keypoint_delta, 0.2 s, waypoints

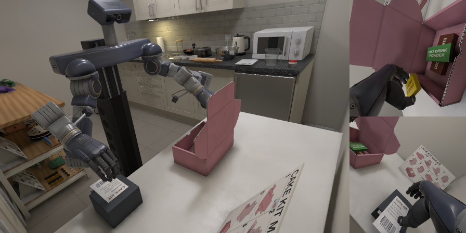R -257 404 472, 16 98 -7, 89 -17 -42, 65, tips 15 7 124, 21 86 126, 4 87 126, -13 87 122, -27 89 109. L 149 420 796, 48 86 16, -42 6 91, 40, tips 14 -18 124, 21 -73 126, 4 -72 125, -12 -67 122, -28 -69 109. Base. Camera 546, -5 45 89, 99 11 0

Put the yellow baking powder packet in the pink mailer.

R500500500496501502504499498t500500500i500500500m500500500r500500500l500500500 L473503460505498487493500515t501489498i500510498m500502500l500500500 B500500500
